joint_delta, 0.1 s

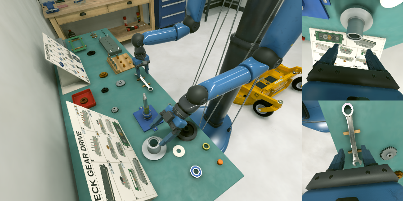R joints 10 -1 94 0 -92 79, 421 -279 77, 0 0 -100, 100 1 0, 50. L joints -4 -3 90 1 -40 -1, 580 175 125, 74 -7 -67, 8 100 0, 81. Torso joints 845. Base. Camera 720 439 673, -28 -60 -75, -87 49 -7

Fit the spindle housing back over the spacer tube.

R500500499500500500500 L500504484499512501500 B500500500
